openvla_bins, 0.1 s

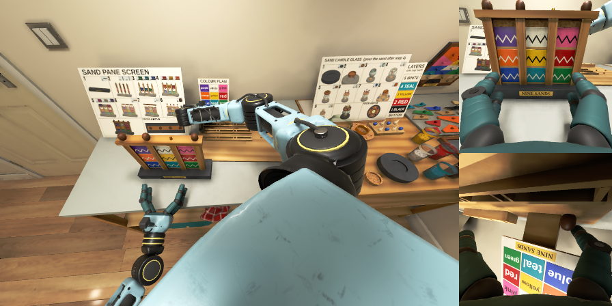R -74 -221 790, 47 -35 81, -88 -23 41, 112, tips 19 -92 115, 19 62 130, -19 98 109, -19 -92 115. L -224 127 531, 1 -87 49, 100 1 0, 110, tips 19 63 131, 19 -63 131, -19 -63 131, -19 63 131. Base. Head -49 55. Camera 584, 0 -57 -82

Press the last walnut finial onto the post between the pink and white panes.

129 129 127 128 128 128 255 128 128 128 128 128 128 128 127 129 128 128 128 128 128 128 128 128 128 250 128 128 128 128 128 128 128 128 128 128 128 128 128 128 128 128 128
